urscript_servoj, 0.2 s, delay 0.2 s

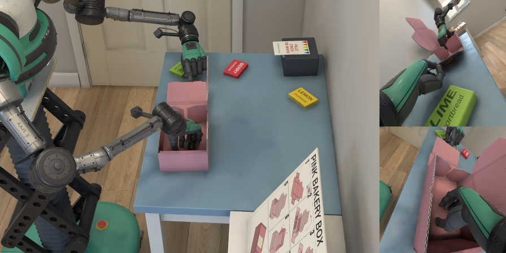R joints 39 34 -59 92 64 -59 -29, 437 -46 868, -3 -7 -100, 31 95 -7, 28, tips 15 24 124, 21 66 124, 4 68 125, -13 70 121, -27 72 109. L joints 19 36 -10 58 106 -83 -102, 443 280 852, 10 -49 -86, -21 84 -50, 0, tips 31 -82 90, 22 -109 123, 5 -40 64, -10 -37 59, -21 -38 54. Torso joints 369. Base. Camera 623 -1271 2080, -9 73 -67, 100 8 -5
servoj([0.6889, 0.5874, -1.0333, 1.6067, 1.1250, -1.0228, -0.5073]) # right
rq_move(180) # right
set_thumb([0.015, 0.024, 0.124]) # right
set_index([0.021, 0.066, 0.124]) # right
set_middle([0.004, 0.068, 0.125]) # right
set_ring([-0.013, 0.070, 0.121]) # right
set_little([-0.027, 0.072, 0.109]) # right
servoj([0.3233, 0.6217, -0.1739, 1.0070, 1.8562, -1.4495, -1.7792]) # left
rq_move(255) # left
set_thumb([0.031, -0.082, 0.090]) # left
set_index([0.022, -0.109, 0.123]) # left
set_middle([0.005, -0.040, 0.064]) # left
set_ring([-0.010, -0.037, 0.059]) # left
set_little([-0.021, -0.038, 0.054]) # left
set_torso([0.369])
set_base([0.000, 0.000, 0.0000])

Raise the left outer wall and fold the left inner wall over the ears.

servoj([0.6874, 0.5763, -1.0464, 1.5703, 1.1149, -1.0244, -0.5186]) # right
rq_move(160) # right
set_thumb([0.015, 0.023, 0.124]) # right
set_index([0.021, 0.076, 0.127]) # right
set_middle([0.003, 0.072, 0.127]) # right
set_ring([-0.012, 0.069, 0.121]) # right
servoj([0.1899, 0.6752, -0.1529, 1.2933, 1.9146, -1.3523, -1.6153]) # left
set_thumb([0.031, -0.083, 0.089]) # left
set_index([0.022, -0.113, 0.121]) # left
set_middle([0.006, -0.041, 0.064]) # left
set_ring([-0.010, -0.038, 0.059]) # left
set_little([-0.021, -0.037, 0.054]) # left
set_torso([0.367])
set_base([0.000, 0.000, 0.0002])
